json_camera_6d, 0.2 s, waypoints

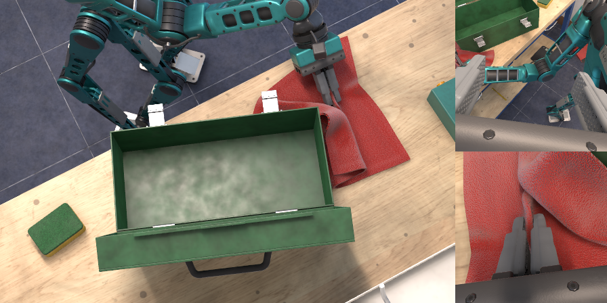R 212 -113 1551, 34 85 40, -91 41 -8, 8. L -1 -597 1266, -30 91 28, -86 -38 35, 94. Camera 1463, -5 -32 -95
{"right": {"position": [0.212, -0.113, 1.551], "rotation": [0.233, 0.333, -0.914, -0.910, 0.407, -0.084], "gripper": 0.008}, "left": {"position": [-0.001, -0.597, 1.266], "rotation": [-0.422, 0.136, -0.896, -0.857, -0.383, 0.346], "gripper": 0.094}}

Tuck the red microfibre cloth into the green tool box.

{"right": {"position": [0.207, -0.129, 1.520], "rotation": [0.248, 0.344, -0.906, -0.907, 0.411, -0.093], "gripper": 0.005}, "left": {"position": [0.001, -0.596, 1.266], "rotation": [-0.421, 0.137, -0.897, -0.857, -0.384, 0.344], "gripper": 0.094}}
